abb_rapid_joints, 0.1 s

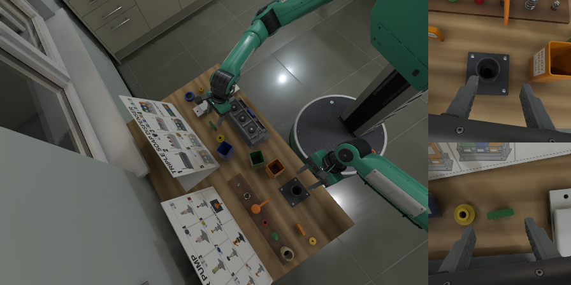R joints 48 29 -47 85 -138 82 25, 723 -204 94, 36 8 -93, 21 -98 0, 64. L joints 77 50 -103 126 -144 75 90, 535 198 121, 54 2 -84, 4 -100 0, 55. Torso joints 691. Camera 760 226 958, 2 -35 -94, -90 41 -17
T_ROB_R: MoveAbsJ [48.2,28.9,-47.2,84.6,-137.7,82.3,24.9], vmax, fine, tool0;
T_ROB_R: g_MoveTo 64.1;
T_ROB_L: MoveAbsJ [77.5,49.9,-102.8,126.1,-143.7,74.8,89.8], vmax, fine, tool0;
T_ROB_L: g_MoveTo 54.7;
Set_torso [690.7];

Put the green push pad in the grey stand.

T_ROB_R: g_MoveTo 64.6;
T_ROB_L: MoveAbsJ [78.6,57.3,-103.4,123.5,-141.7,66.6,82.2], vmax, fine, tool0;
